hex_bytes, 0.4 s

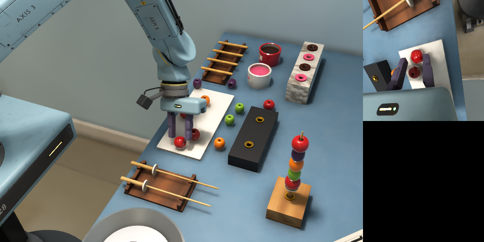R -54 699 717, -5 86 -51, -86 22 46, 34. Camera 740, -4 68 73, 100 5 0

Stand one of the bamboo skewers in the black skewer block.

8717E86CD85B76C6D8B12
